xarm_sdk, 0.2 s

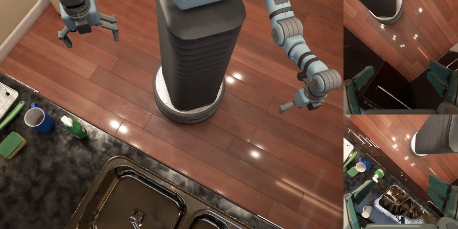R 268 -420 433, -1 -2 -100, 2 100 -2, 120. L 552 212 125, 0 0 -100, 0 100 0, 120. Camera 778 -322 1141, -31 8 -95, 28 96 -1
right.set_servo_cartesian([267.9, -420.1, 433.4, -179.1, -0.6, 178.9])
right.set_gripper_position(850)
left.set_servo_cartesian([551.8, 212.5, 124.7, -180.0, 0.0, -180.0])
left.set_gripper_position(850)

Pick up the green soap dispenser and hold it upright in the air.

right.set_servo_cartesian([266.8, -452.0, 402.4, -174.5, -3.6, 173.4])
left.set_servo_cartesian([552.0, 211.9, 124.9, -180.0, 0.0, -180.0])
